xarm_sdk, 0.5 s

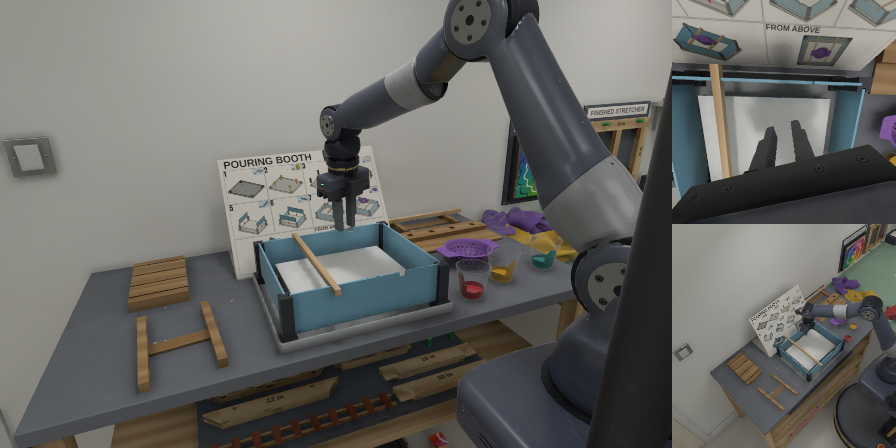R 564 194 141, 9 -4 -99, 35 -93 7, 23. Base. Camera -238 467 443, 90 -28 -34, -31 -95 -4
arm.set_servo_cartesian([563.7, 193.6, 141.1, 176.0, -4.2, 21.0])
arm.set_gripper_position(177)
base.move(0.0, 0.0, 0.0)

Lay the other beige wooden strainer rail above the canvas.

arm.set_servo_cartesian([636.9, 92.9, 140.5, 168.9, -6.4, 41.5])
base.move(0.0, -0.2, 0.0)
